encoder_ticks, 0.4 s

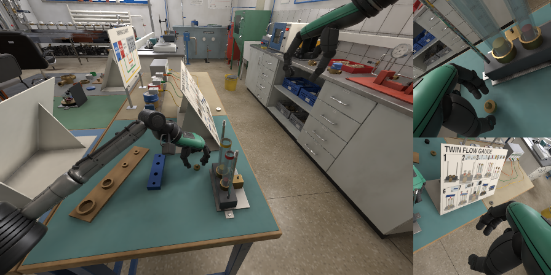R joints 98 61 -48 91 91 -95 1, 521 -302 339, -1 0 -100, 86 50 -1, 41, tips 15 19 124, 24 75 125, 6 74 125, -10 40 66, -21 39 59. L joints 65 21 -54 86 73 -71 -26, 535 -37 39, 1 -4 -100, -25 97 -4, 35, tips 15 -22 124, 24 -72 125, 6 -72 125, -10 -40 66, -21 -39 60. Torso joints 221. Base. Head -8 29. Camera 157 -13 444, 78 -12 -61, -14 -99 2
3164,2741,1507,3088,3080,962,2055,41,15,19,124,24,75,125,6,74,125,-10,40,66,-21,39,59,2784,2287,1428,3026,2873,1243,1749,35,15,-22,124,24,-72,125,6,-72,125,-10,-40,66,-21,-39,60,221,0,0,2048,1956,2379

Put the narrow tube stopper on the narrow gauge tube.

3164,2741,1507,3088,3080,962,2055,41,15,19,124,24,76,126,6,74,125,-10,40,65,-21,38,59,2777,2287,1426,3022,2874,1249,1738,35,15,-21,124,24,-71,125,6,-72,125,-10,-40,66,-21,-39,60,221,0,0,2048,1956,2379
